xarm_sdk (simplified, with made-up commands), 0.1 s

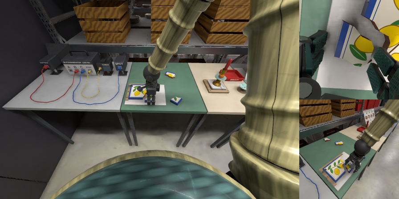R 624 -92 41, 19 -3 -98, 97 -16 19, 78. Camera 128 -11 577, 66 -9 -74, -14 -99 0
arm.set_servo_cartesian([623.8, -92.4, 40.7, 168.9, -0.1, 80.8])
arm.set_gripper_position(590)

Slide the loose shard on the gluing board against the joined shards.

arm.set_servo_cartesian([623.5, -93.0, 40.3, 168.8, -0.2, 80.5])
